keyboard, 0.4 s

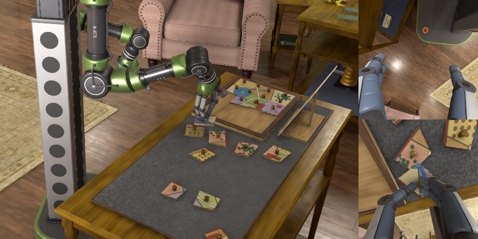R 151 948 1599, -1 100 -2, -69 -2 -73, 3, tips 0 -11 145, 12 9 147, -12 9 147. L -141 1087 2023, 16 99 -1, -99 16 4, 126, tips 0 75 145, 12 -74 147, -12 -74 147. Base. Camera 1826, 3 52 85, 100 -6 0

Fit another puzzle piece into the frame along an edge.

R> d41 w107 q26 x3
